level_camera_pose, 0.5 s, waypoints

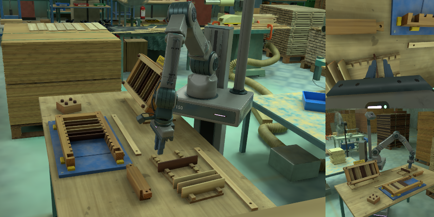R 13 647 1284, -8 98 17, -41 -19 89, 20. Base. Camera 754, 1 35 94, 100 -4 0
R503662571492598517459481589020 B500500500

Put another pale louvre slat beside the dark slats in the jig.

R535665551500600502456498590020
